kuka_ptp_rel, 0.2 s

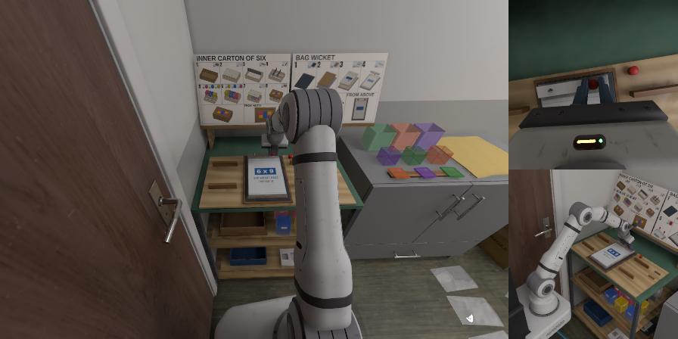R joints 5 37 89 -7 27 12, 748 -76 65, 44 -10 -89, -20 -98 1, 19. Torso joints 389. Base. Camera 7 136 628, 74 -12 -66, -16 -99 0

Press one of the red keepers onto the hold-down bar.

PTP_REL {A1 0.10, A2 -0.62, A3 -0.41, A4 0.35, A5 0.99, A6 -0.46}
GRIP(28.5)
